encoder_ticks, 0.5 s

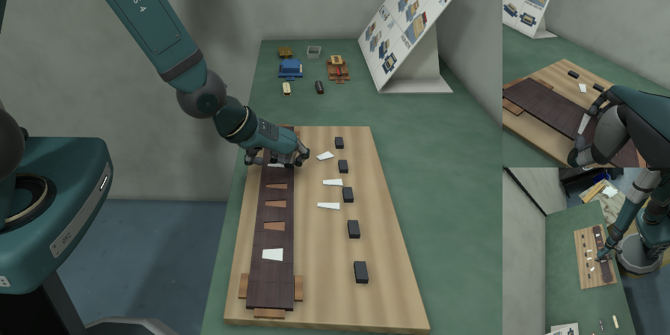R joints -25 16 139 -15 31, 449 219 21, -3 33 -94, 100 2 -3, 29, tips 17 16 107, 16 76 108, 6 45 63. Torso joints 520. Base. Camera 484 -407 470, -11 81 -58, 99 10 -5
1758,2232,3630,1879,2401,29,17,16,107,16,76,108,6,45,63,520,0,0,2048

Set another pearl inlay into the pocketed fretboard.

1760,2195,3623,1923,2401,30,16,16,107,16,77,108,6,44,72,520,0,0,2048
